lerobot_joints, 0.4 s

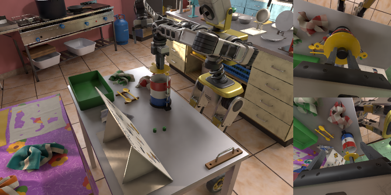R joints 85 81 -50 117 121 -100 -29, 332 -283 309, 11 41 -91, -97 26 0, 110. L joints 113 6 -93 93 113 -89 86, 362 -52 242, 0 0 -100, 0 100 0, 31. Torso joints 429. Base. Camera 904 879 757, -36 -75 -56, -89 46 -4
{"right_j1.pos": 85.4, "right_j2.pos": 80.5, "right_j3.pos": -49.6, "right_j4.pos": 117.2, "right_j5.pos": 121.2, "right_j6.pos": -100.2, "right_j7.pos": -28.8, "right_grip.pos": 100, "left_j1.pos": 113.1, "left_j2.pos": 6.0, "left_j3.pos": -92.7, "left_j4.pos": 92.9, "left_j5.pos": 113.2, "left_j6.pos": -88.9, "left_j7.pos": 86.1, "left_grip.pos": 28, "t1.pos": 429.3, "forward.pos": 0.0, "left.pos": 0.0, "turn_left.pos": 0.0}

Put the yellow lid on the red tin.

{"right_j1.pos": 85.4, "right_j2.pos": 80.5, "right_j3.pos": -49.5, "right_j4.pos": 117.2, "right_j5.pos": 121.2, "right_j6.pos": -100.2, "right_j7.pos": -28.7, "right_grip.pos": 100, "left_j1.pos": 112.5, "left_j2.pos": 6.3, "left_j3.pos": -93.1, "left_j4.pos": 94.2, "left_j5.pos": 112.5, "left_j6.pos": -88.1, "left_j7.pos": 86.9, "left_grip.pos": 0, "t1.pos": 429.3, "forward.pos": 0.0, "left.pos": 0.0, "turn_left.pos": 0.0}
